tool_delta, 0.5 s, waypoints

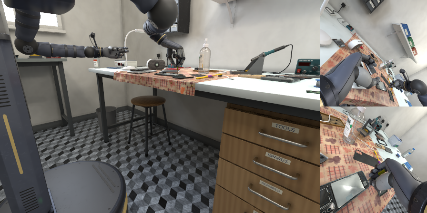R 87 38 869, 14 99 0, 98 -14 -10, 3, tips 16 38 123, 24 56 125, 6 55 124, -9 41 58, -21 41 53. L -228 -48 1073, 85 0 -53, -53 0 -85, 35, tips 15 -22 124, 24 -72 125, 6 -72 125, -10 -40 66, -22 -39 59. Base. Camera 856, 0 29 96, 100 0 0

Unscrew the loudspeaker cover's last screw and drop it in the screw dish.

R501501494500500500497t500514495i498491496m500494498r499502498l500501499 L500500500500500500499t500500500i500500500m500500500r500500500l500500499 B500500500
